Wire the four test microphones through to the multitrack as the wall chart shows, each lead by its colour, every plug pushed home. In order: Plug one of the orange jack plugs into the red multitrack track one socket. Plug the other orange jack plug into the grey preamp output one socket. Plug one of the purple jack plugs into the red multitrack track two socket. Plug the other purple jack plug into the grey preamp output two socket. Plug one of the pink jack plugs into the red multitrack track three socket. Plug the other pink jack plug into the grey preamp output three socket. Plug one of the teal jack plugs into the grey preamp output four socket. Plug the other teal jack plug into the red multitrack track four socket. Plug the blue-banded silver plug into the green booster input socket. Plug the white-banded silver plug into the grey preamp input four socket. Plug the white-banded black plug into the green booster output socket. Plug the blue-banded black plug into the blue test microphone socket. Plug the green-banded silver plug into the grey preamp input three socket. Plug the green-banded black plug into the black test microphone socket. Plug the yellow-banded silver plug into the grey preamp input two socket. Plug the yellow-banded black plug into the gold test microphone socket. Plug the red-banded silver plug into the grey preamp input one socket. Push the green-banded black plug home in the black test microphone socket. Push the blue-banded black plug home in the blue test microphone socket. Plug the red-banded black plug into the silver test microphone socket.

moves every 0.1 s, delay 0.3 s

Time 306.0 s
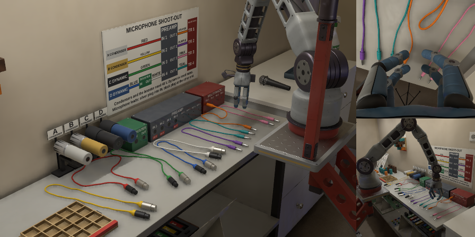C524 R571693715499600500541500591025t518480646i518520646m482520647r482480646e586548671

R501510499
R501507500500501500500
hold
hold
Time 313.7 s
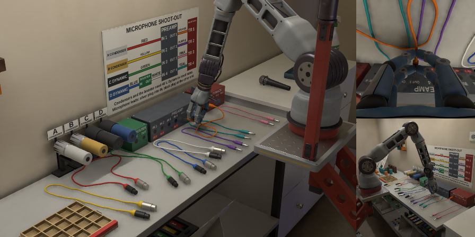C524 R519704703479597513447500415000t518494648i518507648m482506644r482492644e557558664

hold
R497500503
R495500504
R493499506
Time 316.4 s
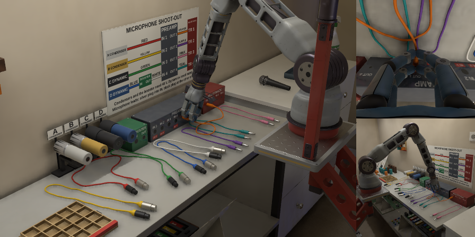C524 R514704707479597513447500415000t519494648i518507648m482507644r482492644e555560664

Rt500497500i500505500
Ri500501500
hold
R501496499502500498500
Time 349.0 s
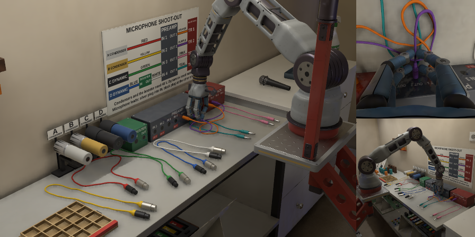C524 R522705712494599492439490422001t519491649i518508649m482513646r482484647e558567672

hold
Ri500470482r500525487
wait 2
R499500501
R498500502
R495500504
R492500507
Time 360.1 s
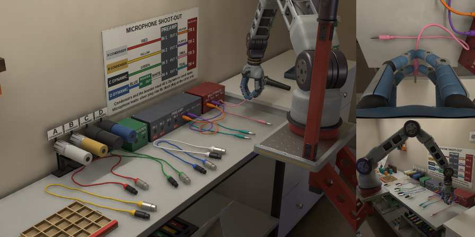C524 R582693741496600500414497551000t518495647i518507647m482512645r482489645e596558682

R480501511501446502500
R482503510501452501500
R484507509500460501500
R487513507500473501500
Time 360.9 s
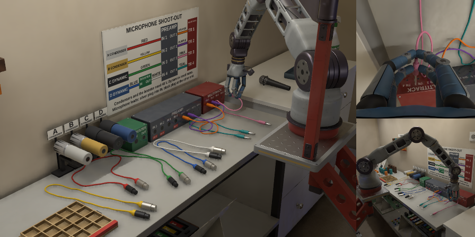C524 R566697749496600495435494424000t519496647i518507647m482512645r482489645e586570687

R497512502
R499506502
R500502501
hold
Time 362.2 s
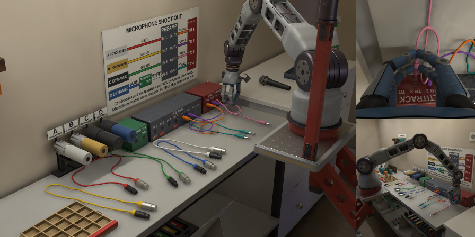C524 R562705752497600494443494418000t519496647i518507647m482511645r482489645e584578690

R494500505
R495500503
R497500502
hold
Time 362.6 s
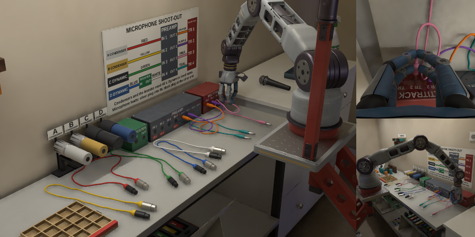C524 R559705755497600494444494418000t519496647i518507647m482511645r482489645e582581690

hold
R497500502
R495500504
R492500506
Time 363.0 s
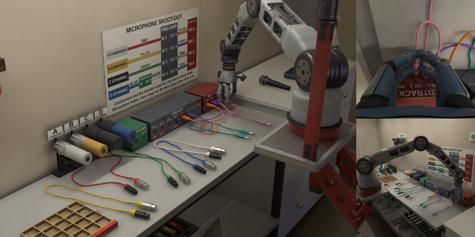C524 R558705756497600494444494418000t519496647i518507647m482512645r482489645e582582690

R491499507
R490499508
R488499509
R490500508
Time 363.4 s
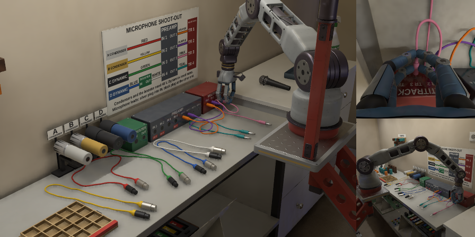C524 R557705757498600494444494418000t519496647i518507647m482512645r482489645e581583691

R492499507
hold
hold
hold
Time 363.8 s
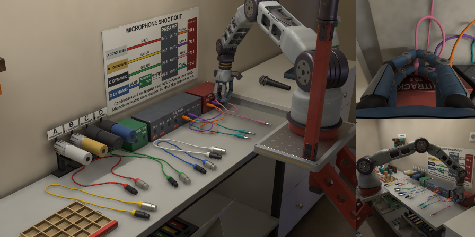C524 R554705759498600494444493418000t519496647i518507647m482512645r482490645e580586691

hold
hold
hold
hold
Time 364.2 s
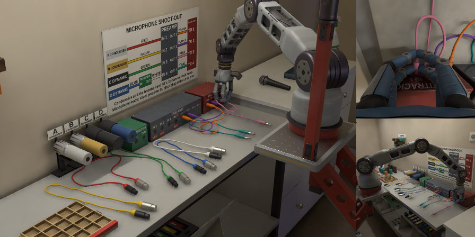C524 R554705759498600493444493418000t519496647i518507647m482511645r482490645e579586691

hold
R496500503
R498500501
R500500500
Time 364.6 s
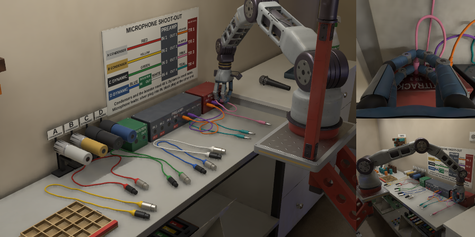C524 R554705759498600493444493418000t519496647i518507647m482511645r482490645e579586691

R501500498
R501500498
R501501499t500519489i500472484m500479489r500520490
Rt500515492i500478489m500485493r500514494
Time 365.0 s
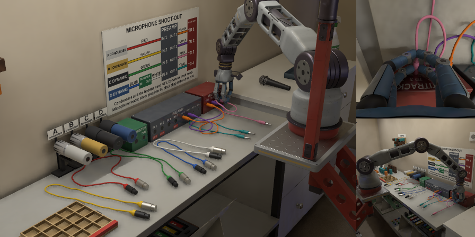C524 R554705759498600494444494418000t519496647i518507647m482511645r482490645e580585691

Rt500510495i500485493m500492497r500507497
Rt499508497i500489495m500495499r500504499
Rt500502498i500494496m500498499r500501499
Rt500492499i500505498m500503500r500496501
Rt500486499i500511499m500507501r500492501
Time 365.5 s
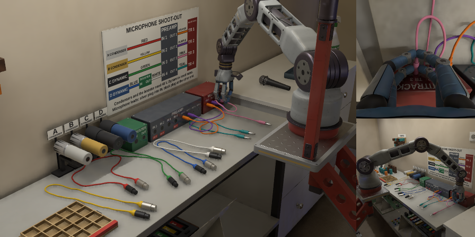C524 R554705758497600495444494418000t519496647i518507648m482512645r482489645e580585691

Rt499485500i500513500m500508501
Rt500491500r500495501
Rt500497500i500504500m500503500
Rm500501500
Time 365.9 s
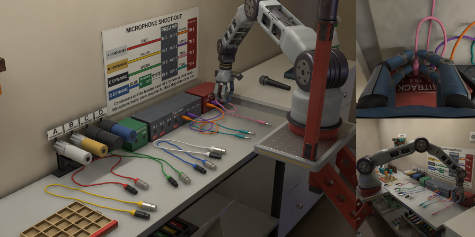C524 R555705758497600494444494418013t519485647i518514646m482516646r482483646e580585691

R500499500
R501495500
R501489499
R502482498
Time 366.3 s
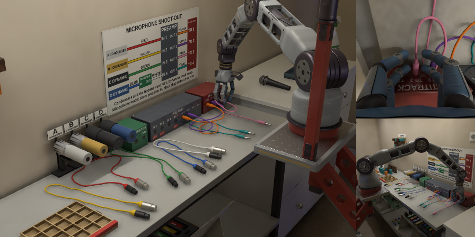C524 R555705758497600494444494418025t519480647i518520646m482520646r482480647e580585691

R503478497500502500500
R506478496500507500500
R509482493500515499500
R512489489500528499500
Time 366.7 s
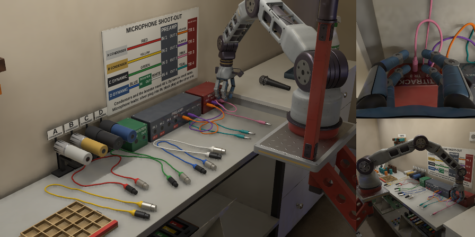C524 R556698757497600495443494418025t519480647i518520646m482520646r482480647e581579689

R515495485500539499500
R518498482501548499500
R520499480501553499500
R521500480500556499500
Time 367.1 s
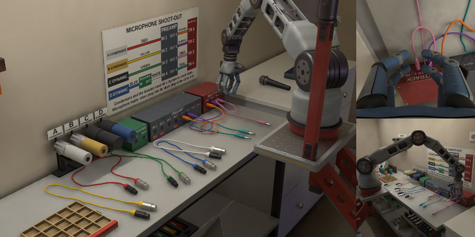C524 R560693754497600496422495438025t519480647i518520646m482520646r482480647e583573687

R521500480500556499500
R520500480500556499500
R521500479499556499500
R521500480499556499500
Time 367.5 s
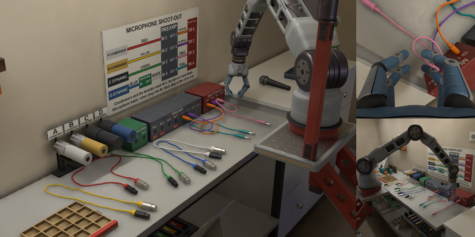C524 R568693746496600500401496510025t519480647i518520646m482520646r482480647e587564684

R520499480499556498500
R520500480499556499500
R521500480499557499500
R521500480499556499500
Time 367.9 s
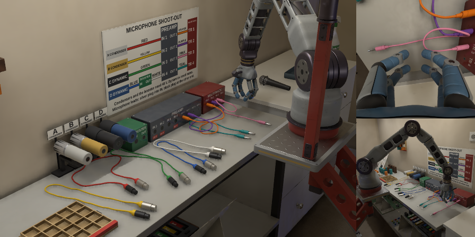C524 R577693738498600502438497579025t519480647i518520646m482520646r482480647e591557680

R519500481499553499500
R517503484499546500500
R514506487499537500500
R508509492499524500500
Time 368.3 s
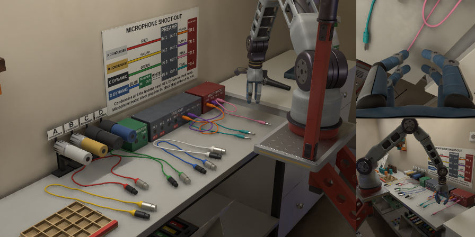C524 R586693728500600501523499597025t519480647i518520646m482520646r482480647e596551677

R504510495499513500500
R502509498500505500500
R501507499
R500504500500500500500
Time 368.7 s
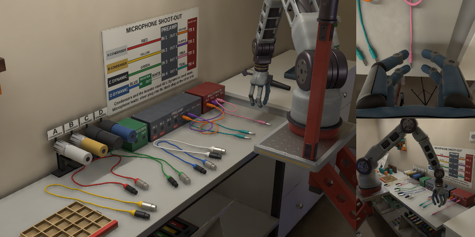C524 R590696725500600500558500581025t519480647i518520646m482520646r482480647e598552678

hold
hold
R500507497501500501500t500502500i500499500m500499500r500502500
R499516493t500501500r500501500
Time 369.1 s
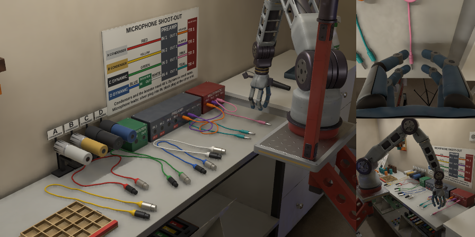C524 R591698724500600500559500580025t519480647i518520646m482520646r482480647e598553679

R499526491501499502500t500505499i500492498m500493498r500508498
R498531490502499502500t500501500i500499500m500499500r500501500
R500530493t500501500i500499500m500499500r500501500
R500524497t500507498i500491497m500491497r500510497
R500516500t500501501i500500501m500501501r500500501
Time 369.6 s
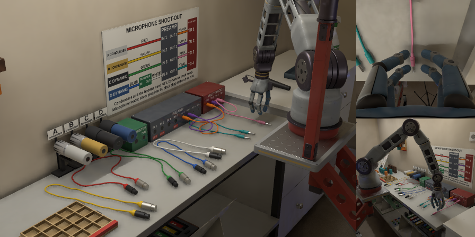C524 R590704722498600501559500581021t519482646i518518646m482518646r482483646e598557681

R500508500t500503499i500496499m500496499r500505499
R500504500t500497501i500504502m500503502r500495502
Ri500503501m500503502r500494502
Rm500504502r500494502
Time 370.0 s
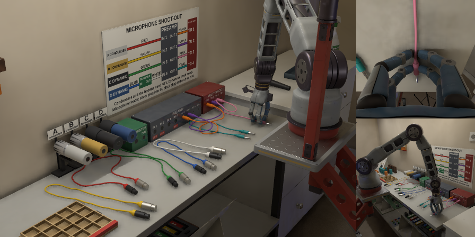C524 R590714720497600502559500581010t519487646i518512645m482514645r482488645e597564686

Rm500505503r500493503
Rt500500501i500500501m500504502r500495502
Rt500504501i500496501r500497502
Rm500503501
Rt500506500i500495500r500498501
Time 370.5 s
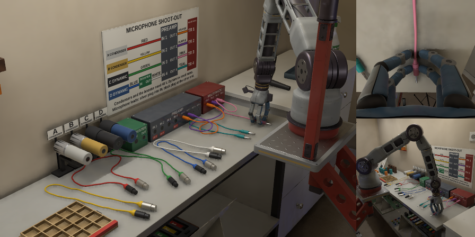C524 R590714721498600502559499581015t519485646i518515646m482514645r482486645e597564686

Rt500506500i500494500
Rt500506500i500494500
Rt500506500i500494500
R500505499500500499500t500507499i500494499
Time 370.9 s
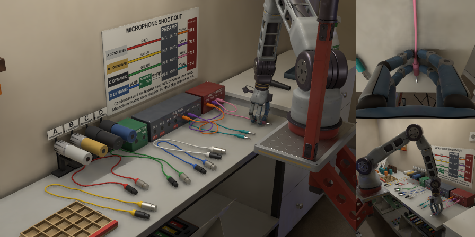C524 R590714721497600503559500581007t519489647i518511647m482515646r482486646e597564686

Rt500508499i500493499
Rt500509498i500492498
Rt500510495i500487494m500491497r500509497
Rt500517491i500477488m500481492r500520492
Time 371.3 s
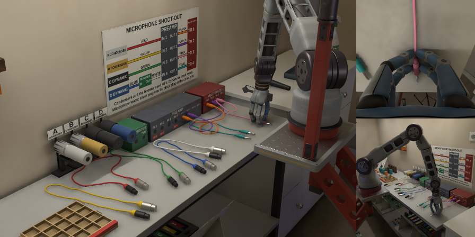C524 R590714720497600503559499581002t518491648i518509648m482516646r482484646e597563686

Rt500523487i500469482m500474488r500526487
Rm500477489r500523488
hold
hold
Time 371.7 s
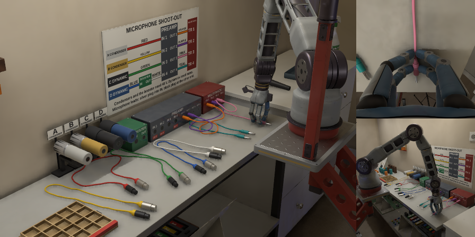C524 R590714720497600503559499581000t518492648i518508648m482512645r482489645e597563686

R501499501
R501492501
R500480500
R499471499500498500500
R496466500500493500500
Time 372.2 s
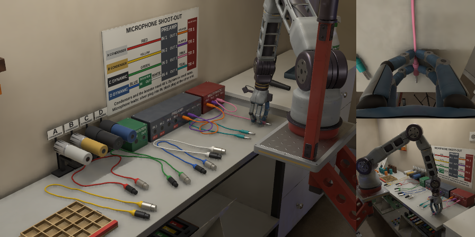C524 R590714721497600503559499581000t518492648i518508647m482512645r482489645e597562685

R492466499500486499500
R484469498500474499500
R478476497501463499500
R472486497501454500500
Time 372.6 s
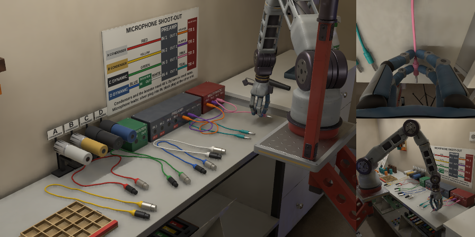C524 R590703720497600503555499583000t518492648i518508647m482512645r482489645e598555680

R469494495501449500500
R468499496501447500500
R468500496502446500500
R468500496501446501500
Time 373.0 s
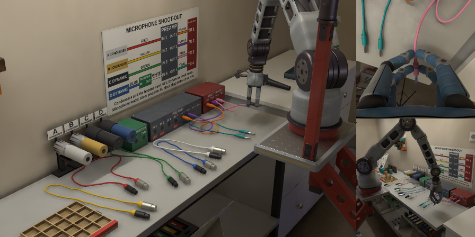C524 R581693719498600503509497600000t518492648i518508647m482512645r482489645e593548674

R468499495501446501500
R469500495501446502500
R468500495501445502500
R468500496501445502500
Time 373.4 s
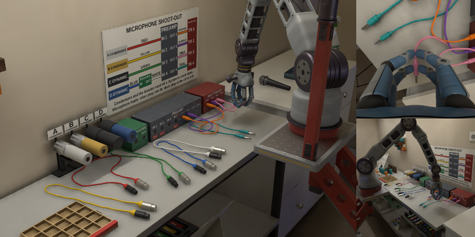C524 R567693717496600502437495577000t519492648i518508647m482512645r482489645e585548672

R468501496501446502500
R469501496500446503500
R469501496500447502500
R472503497500454502500
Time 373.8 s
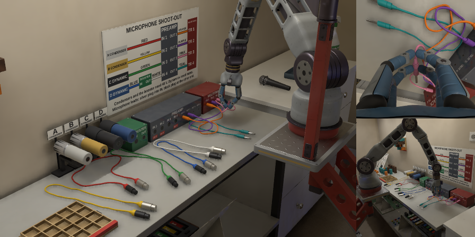C524 R552693715493600499400493500000t519492648i518507647m482512645r482489645e576550670

R476507497499462502500
R483513499499474501500t500521489
R488518501500485501500
R493520503
